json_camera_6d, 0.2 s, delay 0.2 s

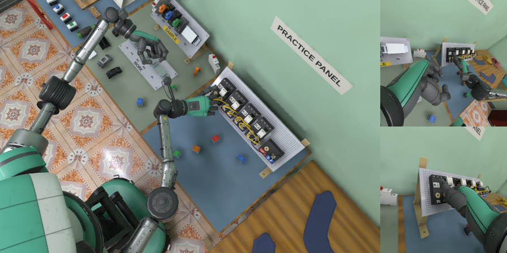R 73 -101 1100, 40 -10 91, 91 -7 -41, 0, tips 65 96 80, 22 55 80, 5 56 84, -12 51 79, -29 49 69. L -126 -228 1004, 23 95 19, -90 29 -33, 12, tips 18 -28 106, 18 -66 108, 6 -44 74, -10 -40 66, -22 -39 60. Base. Camera 1125, 0 -30 -95
{"right": {"position": [0.073, -0.101, 1.100], "rotation": [-0.107, -0.992, -0.059, 0.911, -0.074, -0.406], "gripper": 0.000, "thumb": [0.065, 0.096, 0.080], "index": [0.022, 0.055, 0.080], "middle": [0.005, 0.056, 0.084], "ring": [-0.012, 0.051, 0.079], "little": [-0.029, 0.049, 0.069]}, "left": {"position": [-0.126, -0.228, 1.004], "rotation": [0.374, 0.095, -0.923, -0.898, 0.288, -0.334], "gripper": 0.012, "thumb": [0.018, -0.028, 0.106], "index": [0.018, -0.066, 0.108], "middle": [0.006, -0.044, 0.074], "ring": [-0.010, -0.040, 0.066], "little": [-0.022, -0.039, 0.060]}, "base": [0.000, 0.000, 0.000]}

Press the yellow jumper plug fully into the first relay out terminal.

{"right": {"position": [0.045, -0.090, 1.082], "rotation": [-0.105, -0.983, -0.148, 0.898, -0.029, -0.439], "gripper": 0.000, "thumb": [0.064, 0.096, 0.080], "index": [0.023, 0.055, 0.080], "middle": [0.004, 0.055, 0.084], "ring": [-0.012, 0.052, 0.079], "little": [-0.029, 0.049, 0.069]}, "left": {"position": [-0.126, -0.229, 1.005], "rotation": [0.373, 0.094, -0.923, -0.898, 0.288, -0.334], "gripper": 0.012, "thumb": [0.018, -0.028, 0.106], "index": [0.018, -0.066, 0.108], "middle": [0.006, -0.044, 0.073], "ring": [-0.010, -0.040, 0.066], "little": [-0.021, -0.039, 0.060]}, "base": [0.000, 0.000, 0.001]}
